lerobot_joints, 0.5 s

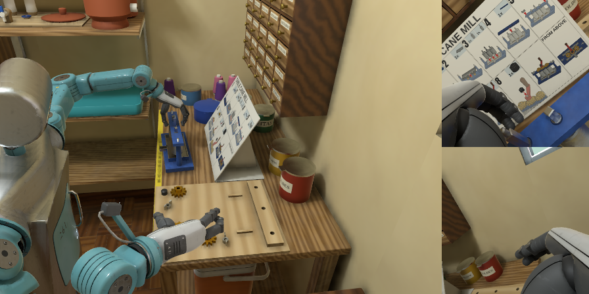R joints 43 35 17 138 75 -91 81, 443 -197 1148, 17 90 -40, 98 -18 2, 96, tips 15 -12 123, 21 106 124, 4 106 125. L joints 96 93 -77 105 85 -61 13, 481 499 987, 1 -1 -100, -100 0 -1, 50, tips 15 -14 124, 24 -80 126, 7 -79 126. Torso joints 237. Base. Camera 393 -677 1616, 20 82 -54, 98 -22 3
{"right_j1.pos": 43.2, "right_j2.pos": 35.3, "right_j3.pos": 16.6, "right_j4.pos": 138.3, "right_j5.pos": 75.3, "right_j6.pos": -90.5, "right_j7.pos": 80.8, "right_grip.pos": 100, "right_thumb_x.pos": 15.0, "right_thumb_y.pos": -12.0, "right_thumb_z.pos": 123.1, "right_index_x.pos": 21.2, "right_index_y.pos": 105.6, "right_index_z.pos": 124.3, "right_middle_x.pos": 4.0, "right_middle_y.pos": 106.3, "right_middle_z.pos": 125.3, "left_j1.pos": 96.1, "left_j2.pos": 93.1, "left_j3.pos": -76.6, "left_j4.pos": 104.6, "left_j5.pos": 84.8, "left_j6.pos": -61.4, "left_j7.pos": 13.4, "left_grip.pos": 52, "left_thumb_x.pos": 14.7, "left_thumb_y.pos": -14.0, "left_thumb_z.pos": 124.4, "left_index_x.pos": 24.2, "left_index_y.pos": -79.5, "left_index_z.pos": 125.8, "left_middle_x.pos": 6.6, "left_middle_y.pos": -79.1, "left_middle_z.pos": 125.7, "t1.pos": 236.8, "forward.pos": 0.0, "left.pos": 0.0, "turn_left.pos": 0.0}

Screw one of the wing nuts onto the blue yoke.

{"right_j1.pos": 43.2, "right_j2.pos": 35.3, "right_j3.pos": 16.6, "right_j4.pos": 138.3, "right_j5.pos": 75.3, "right_j6.pos": -90.5, "right_j7.pos": 80.8, "right_grip.pos": 100, "right_thumb_x.pos": 15.0, "right_thumb_y.pos": -12.0, "right_thumb_z.pos": 123.1, "right_index_x.pos": 21.2, "right_index_y.pos": 105.6, "right_index_z.pos": 124.3, "right_middle_x.pos": 4.0, "right_middle_y.pos": 106.3, "right_middle_z.pos": 125.3, "left_j1.pos": 98.7, "left_j2.pos": 91.6, "left_j3.pos": -72.1, "left_j4.pos": 103.0, "left_j5.pos": 86.4, "left_j6.pos": -68.5, "left_j7.pos": 12.6, "left_grip.pos": 53, "left_thumb_x.pos": 14.9, "left_thumb_y.pos": -13.2, "left_thumb_z.pos": 124.3, "left_index_x.pos": 24.1, "left_index_y.pos": -80.1, "left_index_z.pos": 125.8, "left_middle_x.pos": 6.6, "left_middle_y.pos": -79.8, "left_middle_z.pos": 125.6, "t1.pos": 236.8, "forward.pos": 0.0, "left.pos": 0.1, "turn_left.pos": 0.0}
